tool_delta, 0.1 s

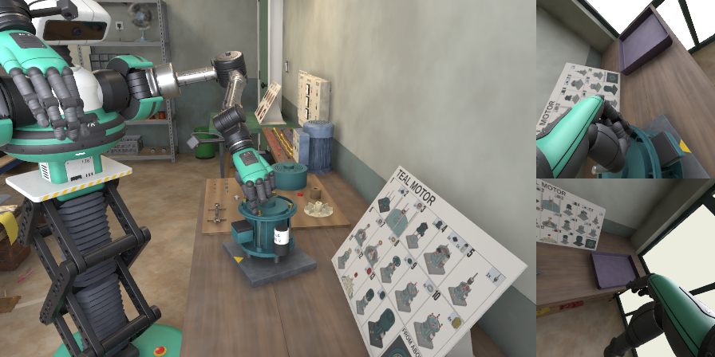R -316 116 545, 0 100 1, 80 0 -60, 96, tips 15 -12 123, 21 106 124, 4 106 125, -13 107 122, -28 104 102. L -31 364 778, 16 99 6, -43 1 90, 0, tips 21 -44 80, 18 -52 126, 6 -44 74, -10 -40 66, -22 -38 59. Base. Camera 539, 0 35 94, 100 0 0

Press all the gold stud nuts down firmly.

R506500499500499500500r500500500 L482511505498498497500t500500500i501517493m500500501r500500500l500500500 B500500500
